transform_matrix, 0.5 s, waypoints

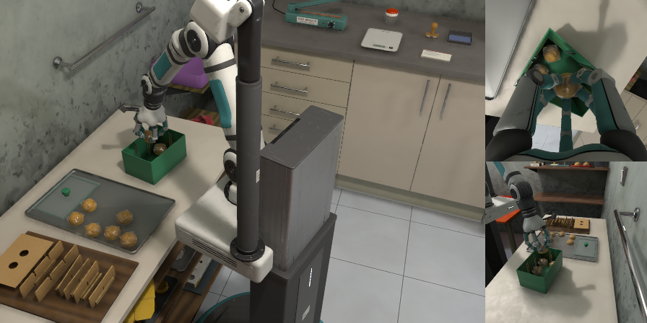R 587 -133 166, 30 -5 -95, -21 -98 -1, 37, tips 0 -24 147, 25 -8 147, 16 22 147, -16 22 147, -26 -9 147. Base. Camera -548 920 1223, 45 -65 -62, -82 -57 0
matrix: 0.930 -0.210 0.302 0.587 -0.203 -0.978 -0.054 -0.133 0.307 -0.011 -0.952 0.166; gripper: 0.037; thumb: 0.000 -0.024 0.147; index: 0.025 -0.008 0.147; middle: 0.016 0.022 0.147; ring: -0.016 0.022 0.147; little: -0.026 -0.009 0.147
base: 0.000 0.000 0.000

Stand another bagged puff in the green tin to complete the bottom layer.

matrix: 0.889 -0.275 0.366 0.608 -0.268 -0.961 -0.071 -0.158 0.372 -0.035 -0.928 0.153; gripper: 0.022; thumb: 0.000 -0.021 0.145; index: 0.021 -0.006 0.145; middle: 0.013 0.018 0.145; ring: -0.013 0.019 0.145; little: -0.021 -0.007 0.145
